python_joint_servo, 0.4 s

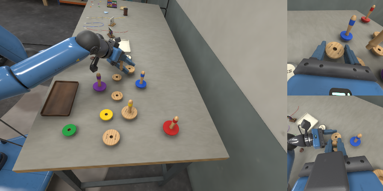R joints -46 54 51 15 -55 -19, 604 393 156, 37 69 -62, 88 -47 0, 17. L joints 41 21 80 60 -70 112, 637 461 43, 86 -32 -39, -36 -93 -1, 58. Torso joints 582. Camera 705 -186 558, 4 67 -74, 99 9 14
right.servo_j([-0.800, 0.946, 0.889, 0.268, -0.964, -0.332])
right.gripper.move(0.017)
left.servo_j([0.717, 0.370, 1.405, 1.042, -1.216, 1.958])
left.gripper.move(0.058)
torso.move(0.582)

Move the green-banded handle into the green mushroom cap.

right.servo_j([-0.800, 0.946, 0.890, 0.269, -0.965, -0.332])
right.gripper.move(0.000)
left.servo_j([0.698, 0.471, 1.212, 1.061, -1.150, 1.896])
left.gripper.move(0.049)
